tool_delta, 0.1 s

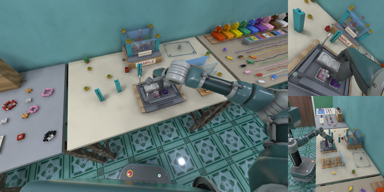R 69 505 396, 0 100 1, -34 -1 94, 27, tips 15 17 124, 15 75 126, 6 44 68, -10 41 60, -22 41 53. Base. Head 3 57. Camera 544, 0 84 55, 100 0 0

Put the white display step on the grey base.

R500501500500500500501t500500500i500501500m500500506r500500504l501499504 B500500500
